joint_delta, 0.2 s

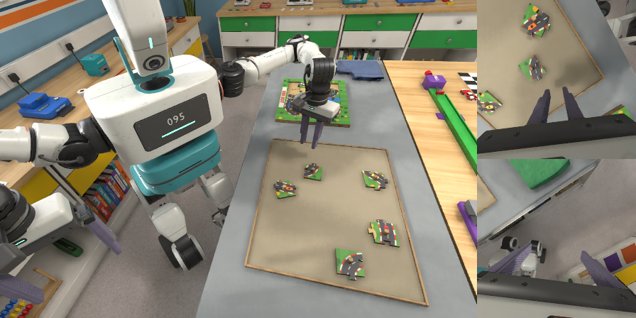R joints -7 126 28 116 130 -89 37, 341 -319 195, 0 0 -100, 0 -100 0, 128. L joints 78 93 -63 131 -80 101 -39, 293 379 66, 0 0 -100, -98 -20 0, 32. Torso joints 195. Base. Camera 670 -147 628, -60 37 -71, 59 80 -8

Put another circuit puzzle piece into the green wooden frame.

R500500500499500500499500 L500365512497488530641500 B500500500
